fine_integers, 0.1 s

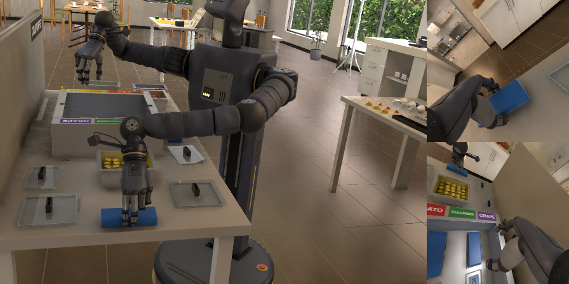R 371 -369 219, 0 0 -100, 96 27 0, 66, tips 15 6 124, 24 87 125, 6 88 125, -10 40 66, -22 39 60. L 690 144 6, 0 -1 -100, -65 -76 0, 51, tips 15 -13 124, 24 -79 125, 6 -79 125, -10 -40 65, -21 -39 59. Base. Camera 1393 837 576, -79 -51 -34, -57 82 9
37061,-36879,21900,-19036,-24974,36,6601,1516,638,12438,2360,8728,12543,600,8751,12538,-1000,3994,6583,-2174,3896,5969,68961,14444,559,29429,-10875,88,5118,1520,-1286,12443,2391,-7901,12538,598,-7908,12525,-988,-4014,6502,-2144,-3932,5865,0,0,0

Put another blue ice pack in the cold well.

37052,-36885,21903,-19036,-24975,32,6581,1511,595,12433,2361,8689,12538,604,8712,12536,-1005,3993,6568,-2151,3905,5969,68913,14524,1196,29432,-10873,90,3542,1623,-3082,12195,2289,-7008,12435,599,-7010,12332,-987,-4014,6204,-2036,-3929,5627,-5,0,4
